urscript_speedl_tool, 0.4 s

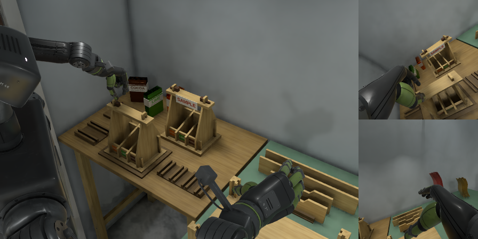R 145 578 564, 5 54 84, 92 -36 17, 96, tips 15 -12 123, 21 106 124, 4 106 125, -13 107 122, -28 104 102. L -238 757 1165, 8 100 -4, -61 2 -79, 11, tips 15 -28 124, 15 -66 126, 6 -44 74, -10 -40 66, -21 -39 59. Base. Camera 1027, -2 60 80, 100 4 0

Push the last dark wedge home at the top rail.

speedl(in_tool([0.000, 0.021, 0.029, 0.01, -0.01, 0.01]), a=5) # right
rq_move(0) # right
set_thumb([0.000, 0.000, 0.000]) # right
set_index([0.000, 0.000, 0.000]) # right
set_middle([0.000, 0.000, 0.000]) # right
set_ring([0.000, 0.000, 0.000]) # right
set_little([0.000, 0.000, 0.000]) # right
speedl(in_tool([-0.001, -0.028, 0.015, -0.02, 0.00, 0.00]), a=5) # left
rq_move(225) # left
set_thumb([0.000, 0.000, 0.000]) # left
set_index([0.000, 0.000, 0.000]) # left
set_middle([0.000, 0.000, 0.000]) # left
set_ring([0.000, 0.000, 0.000]) # left
set_little([0.000, 0.000, 0.000]) # left
set_base([0.106, 0.059, 0.000])
